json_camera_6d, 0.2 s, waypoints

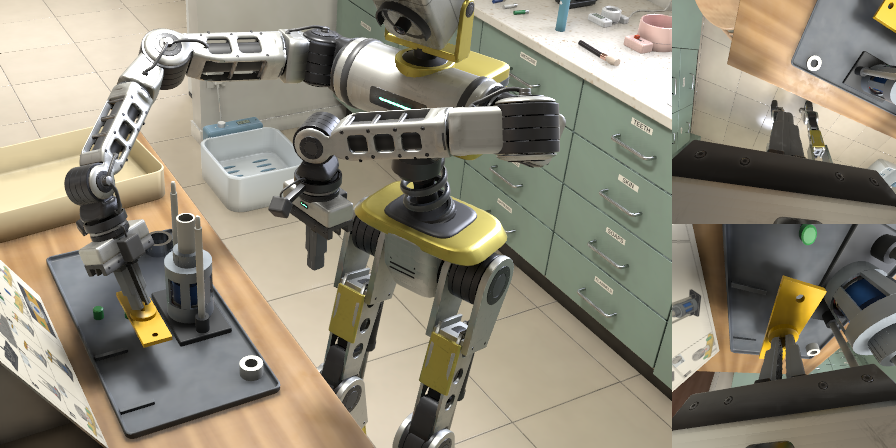R -323 125 1559, 31 90 31, 53 -43 73, 7. L -31 55 1453, -3 85 53, -62 -43 65, 0. Camera 1909, 4 -84 -54
{"right": {"position": [-0.323, 0.125, 1.559], "rotation": [-0.786, 0.062, 0.615, 0.535, -0.432, 0.727], "gripper": 0.007}, "left": {"position": [-0.031, 0.055, 1.453], "rotation": [-0.781, 0.308, -0.544, -0.624, -0.432, 0.651], "gripper": 0.000}}

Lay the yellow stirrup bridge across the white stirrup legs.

{"right": {"position": [-0.328, 0.074, 1.533], "rotation": [-0.785, 0.063, 0.616, 0.534, -0.434, 0.726], "gripper": 0.000}, "left": {"position": [-0.031, 0.055, 1.453], "rotation": [-0.781, 0.307, -0.544, -0.624, -0.432, 0.652], "gripper": 0.000}}
